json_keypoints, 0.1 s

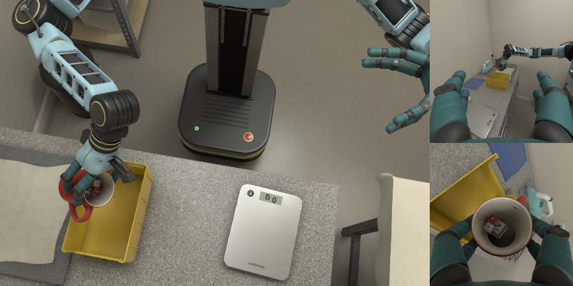R 611 -217 235, 52 -31 -80, 65 -46 60, 68, tips 19 -41 131, 19 43 131, -19 41 131, -19 -40 131. L 385 312 432, 36 -93 -7, -93 -35 -5, 112, tips 19 66 131, 19 -66 131, -19 -66 131, -19 66 131. Camera 726 76 1057, -30 -6 -95, -18 98 0
{"right": {"points": [548.6, -179.5, 330.2, 582.2, -196.9, 208.2, 639.4, -237.0, 261.2], "thumb": [19.2, -40.9, 130.6], "index": [18.6, 43.0, 131.2], "middle": [-18.6, 41.4, 131.2], "ring": [-18.6, -40.3, 131.2]}, "left": {"points": [342.1, 424.2, 440.7, 323.4, 289.1, 429.2, 446.4, 335.7, 435.5], "thumb": [18.6, 66.1, 131.0], "index": [18.6, -66.2, 131.0], "middle": [-18.6, -66.2, 131.0], "ring": [-18.6, 66.2, 131.0]}}

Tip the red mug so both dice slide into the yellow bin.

{"right": {"points": [551.4, -180.9, 317.4, 590.5, -225.3, 206.8, 638.6, -247.8, 257.0], "thumb": [19.0, -18.6, 127.0], "index": [18.6, 10.1, 125.2], "middle": [-18.6, 7.4, 124.3], "ring": [-18.6, -7.9, 124.3]}, "left": {"points": [341.9, 424.7, 440.7, 323.2, 289.6, 429.1, 446.2, 336.2, 435.6]}}
